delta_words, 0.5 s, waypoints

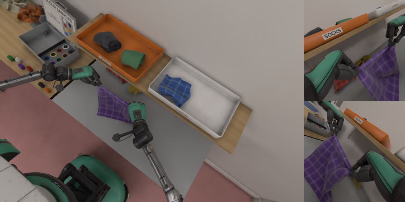R -12 772 288, -8 90 43, -18 -44 88, 0, tips 15 39 125, 17 53 126, 7 45 63, -10 43 56, -22 41 51. L -189 759 415, 49 87 -7, -78 41 -48, 0, tips 16 -40 125, 17 -52 126, 7 -45 62, -10 -43 56, -22 -42 51. Base. Camera 978, 10 91 40, 99 -11 0

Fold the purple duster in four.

R right 12 down 7 away 25 tipaway 6 cw 1 tipleft 1 open 1t504531485i506469483m500500500r500500500l500500500 L down 12 away 2 ccw 5t503469484i507531483m500500500r500500500l500500500 B500500500
